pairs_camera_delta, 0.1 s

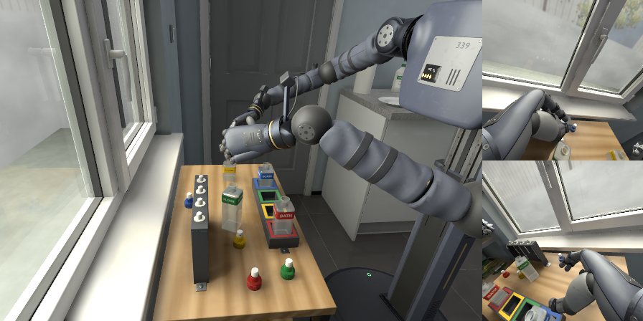R 15 -75 1019, 14 87 -47, -98 5 -20, 63, tips 15 8 124, 24 85 126, 7 86 125, -10 41 66, -21 39 59. L -22 -38 670, -25 16 95, 96 -10 27, 0, tips 15 -37 125, 17 -52 126, 6 -44 70, -10 -41 62, -21 -40 56. Camera 556, 3 -90 -44

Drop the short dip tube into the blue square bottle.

R: position x=+0 y=+0 z=-1 grip=+1 thumb thumb_x=+0 thumb_y=+0 thumb_z=+0 index index_x=+0 index_y=+0 index_z=+0 middle middle_x=+0 middle_y=+0 middle_z=+0 ring ring_x=+0 ring_y=+0 ring_z=+0 little little_x=+0 little_y=+0 little_z=+0 | L: position x=-11 y=+35 z=-22 rotation rx=+0.1 ry=-2.0 rz=-1.0 grip=+24 thumb thumb_x=+0 thumb_y=+17 thumb_z=+0 index index_x=-2 index_y=-22 index_z=+0 middle middle_x=+0 middle_y=+0 middle_z=+3 ring ring_x=+0 ring_y=-1 ring_z=+2 little little_x=+0 little_y=+0 little_z=+3
